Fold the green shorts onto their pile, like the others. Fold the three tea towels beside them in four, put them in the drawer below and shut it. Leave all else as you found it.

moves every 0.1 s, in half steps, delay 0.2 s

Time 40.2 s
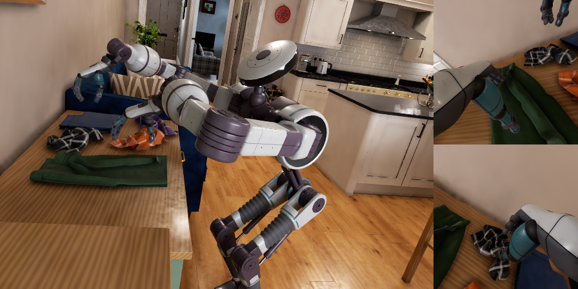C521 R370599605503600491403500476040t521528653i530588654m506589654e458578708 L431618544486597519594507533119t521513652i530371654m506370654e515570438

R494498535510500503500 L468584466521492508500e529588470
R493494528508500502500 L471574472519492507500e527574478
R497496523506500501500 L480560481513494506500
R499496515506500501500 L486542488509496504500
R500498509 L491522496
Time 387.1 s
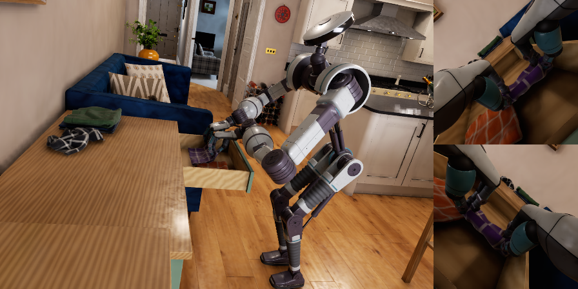C521 R515672705469595495414469460000t520544653i531561655m505562653e610606818 L521670670469595495595530489000t521456654i531437655m503439654e585629555

R517526502501500494500 L517526502500500496500e511510501
R513522502 L513522502e508508502
R508514502501500498500 L508514502501500498500
R504508502 L504506500501500498500
hold
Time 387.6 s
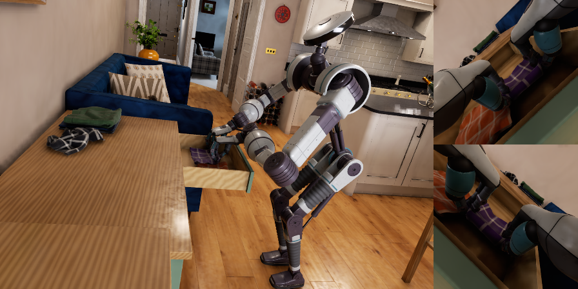C521 R519678705472596495413473459000t520544653i531561655m505562653e612607817 L525676671472596495596527489000t521456654i531437655m503439654e587632556

hold
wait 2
Rt506537484i497475488m502490495 Lt505460482
R500500500499500497500t504526490i498487494m502498498 Lt503472488i498515493m503504496
R502500501t502503498i499508500m501514501 L502500501501500498500t501496497i499493500m502487500
R502500501500500496500t502486500i499522501m501523501 L503500499500500496500t500514500i499480501m501478501
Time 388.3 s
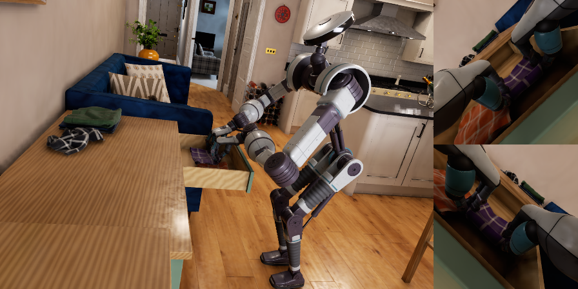C521 R519678705473596495412474460000t519545653i530562655m505563654e612607817 L525677671473596496596526490000t521455653i530436655m505438654e588632556

R504500500503500495500t502482501i500524500m500519500 L504500500501500494500t500518500i500477499m501482500
R504498500501500494500t501482501i500521499m500515500 L504500500501500494500t500518501i500479499m501483501
R506500501502500492500t500493500i500509499m500506500 L506500501501500494500t500507500i500491499m501492500
R506500501502500492500i500502500 L506500501502500492500i500498500
R506500501502500492500 L505500503502500492500i500502500
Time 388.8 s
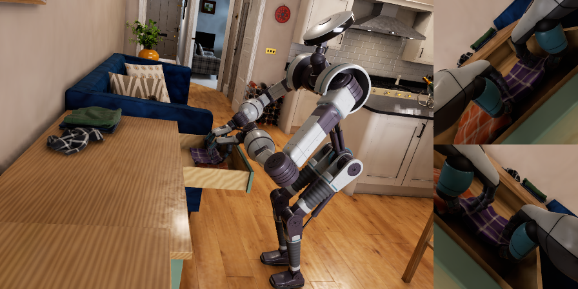C521 R521679706478597496411478460039t521528653i530588654m506587654e610606818 L526677671478597496597522490039t521472653i530411654m506413654e587632556

R504500500502498492500 L506500501502500492500
R504498500502498492500i500499500 L506498501502500492500
R504498500499500493500 L506498501502500492500
R507500499499500493500 L504500502501500494500
R505500498502500492500 L504500502501500494500
